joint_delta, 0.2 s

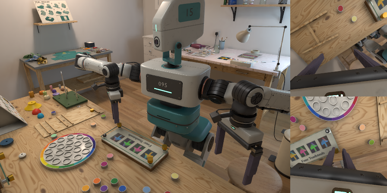R joints 113 52 -92 133 -69 92 115, 307 -179 81, 0 0 -100, -56 -83 0, 31. L joints 138 80 -114 114 -72 108 0, 346 394 125, -1 -1 -100, -58 -82 2, 128. Torso joints 196. Base. Camera 907 479 617, -71 -55 -43, -60 80 -3

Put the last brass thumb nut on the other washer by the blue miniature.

R510573499476501541330500 B500500500
